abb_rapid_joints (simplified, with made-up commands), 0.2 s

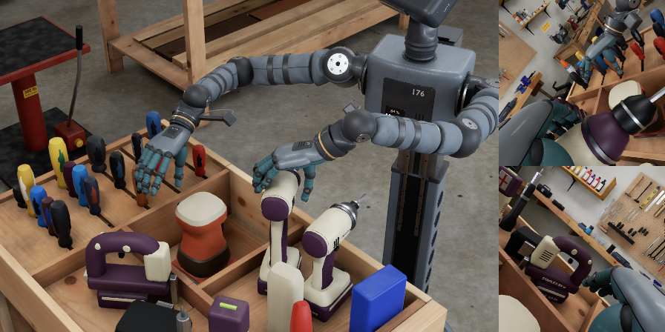R joints 38 76 -23 94 67 -43 14, 550 -411 1094, 45 0 -89, 89 0 45, 96, tips 15 -12 123, 21 106 124, 4 106 125, -13 107 122, -28 104 102. L joints 101 1 -69 45 103 -67 -33, 550 -121 1185, 14 -18 -97, -24 95 -21, 77, tips 15 -1 125, 21 -93 126, 4 -93 125, -12 -94 122, -27 -91 108. Torso joints 764. Camera 1693 415 2169, -71 -38 -59, -46 89 -2
T_ROB_R: MoveAbsJ [37.7,76.2,-23.4,94.0,67.0,-42.9,13.8], v10, fine, tool0;
T_ROB_R: g_MoveTo 96.0;
T_ROB_R: Set_thumb [15.1,-12.3,123.0];
T_ROB_R: Set_index [21.1,105.7,124.2];
T_ROB_R: Set_middle [3.9,106.3,125.3];
T_ROB_R: Set_ring [-12.5,106.7,121.6];
T_ROB_R: Set_little [-28.2,104.4,102.2];
T_ROB_L: MoveAbsJ [100.5,1.3,-68.9,45.5,103.3,-67.4,-32.7], v10, fine, tool0;
T_ROB_L: g_MoveTo 77.4;
T_ROB_L: Set_thumb [15.2,-0.5,124.9];
T_ROB_L: Set_index [21.0,-93.0,125.5];
T_ROB_L: Set_middle [4.2,-92.9,125.2];
T_ROB_L: Set_ring [-12.4,-93.9,121.5];
T_ROB_L: Set_little [-27.3,-91.2,108.4];
Set_torso [764.3];

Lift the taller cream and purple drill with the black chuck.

T_ROB_R: MoveAbsJ [39.2,76.1,-23.1,93.7,67.8,-44.5,12.9], v50, fine, tool0;
T_ROB_R: Set_thumb [14.9,-12.0,123.1];
T_ROB_R: Set_index [21.1,105.6,124.3];
T_ROB_R: Set_ring [-12.6,106.7,121.6];
T_ROB_L: MoveAbsJ [99.5,1.4,-69.0,46.1,102.8,-66.6,-32.8], v50, fine, tool0;
T_ROB_L: g_MoveTo 77.5;
T_ROB_L: Set_thumb [15.3,-0.3,124.8];
T_ROB_L: Set_index [21.0,-92.6,124.7];
T_ROB_L: Set_middle [4.2,-92.4,125.2];
T_ROB_L: Set_ring [-12.5,-93.9,121.6];
T_ROB_L: Set_little [-28.2,-94.7,106.9];
